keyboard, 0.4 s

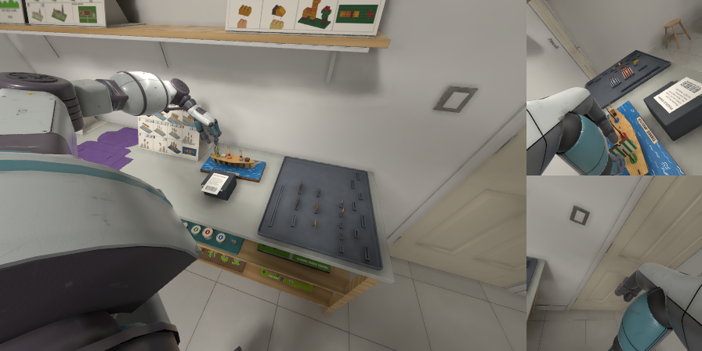R 557 144 94, 0 100 0, 74 0 68, 119, tips 21 -14 152, 30 130 154, 6 130 155. L -253 480 745, 11 99 -5, -94 12 31, 9, tips 21 -37 153, 24 -79 155, 8 -54 93. Base. Head 48 44. Camera 640, 0 69 72, 100 0 0

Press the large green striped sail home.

L> f9 x1
